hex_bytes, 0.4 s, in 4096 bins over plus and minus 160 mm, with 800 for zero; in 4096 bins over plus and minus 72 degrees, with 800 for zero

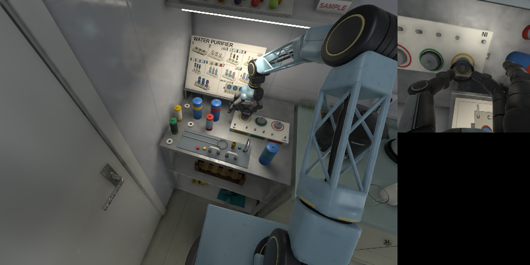R 277 769 724, 0 100 1, -97 0 24, 36, tips 0 -32 176, 30 94 176, 0 28 178, -30 94 176. Base. Camera 1674, 0 81 59, 100 0 0

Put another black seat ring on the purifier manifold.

8008188DC7FD80F7F8DC7800800800800800800800800800800800800800800800
